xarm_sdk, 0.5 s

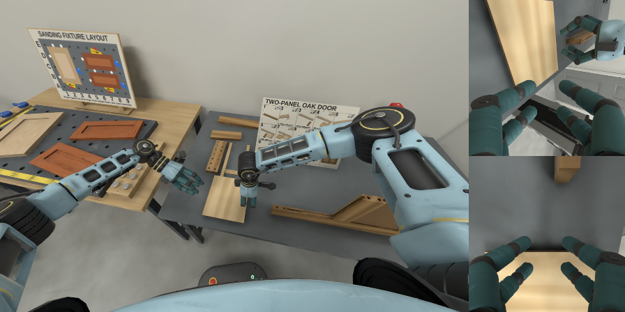R 389 -98 57, -3 -9 -100, -96 28 0, 35, tips 19 -26 131, 19 25 131, -19 26 131, -19 -26 131. L 422 110 126, -38 -71 -60, -30 -52 80, 26, tips 19 22 131, 19 -20 131, -19 -20 131, -19 20 131. Base. Camera 130 -7 662, 62 -7 -78, -10 -99 0
right.set_servo_cartesian([389.0, -98.2, 57.3, 179.8, -5.4, -106.4])
right.set_gripper_position(268)
right.move_thumb(18.6, -26.1, 131.3)
right.move_index(18.6, 25.3, 130.7)
right.move_middle(-18.6, 25.6, 130.9)
right.move_ring(-18.6, -25.7, 130.7)
left.set_servo_cartesian([421.8, 109.6, 125.8, 126.6, -0.9, -28.6])
left.set_gripper_position(197)
left.move_thumb(18.9, 21.6, 131.4)
left.move_index(18.6, -20.5, 130.8)
left.move_middle(-18.6, -20.4, 130.9)
left.move_ring(-18.6, 20.5, 131.0)
base.move(0.0, 0.0, 0.0)

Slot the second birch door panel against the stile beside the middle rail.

right.set_servo_cartesian([389.1, -98.2, 57.3, 179.8, -5.4, -106.4])
right.set_gripper_position(275)
right.move_thumb(18.6, -26.4, 131.3)
right.move_index(18.6, 25.9, 130.8)
right.move_middle(-18.6, 26.3, 131.0)
right.move_ring(-18.6, -26.3, 130.9)
left.set_servo_cartesian([418.2, 99.8, 99.5, 116.9, 0.1, -16.6])
left.set_gripper_position(214)
left.move_thumb(18.9, 22.0, 131.8)
left.move_index(18.6, -22.3, 131.5)
left.move_middle(-18.6, -22.1, 131.3)
left.move_ring(-18.6, 22.7, 131.3)
base.move(0.0, -0.1, 0.0)
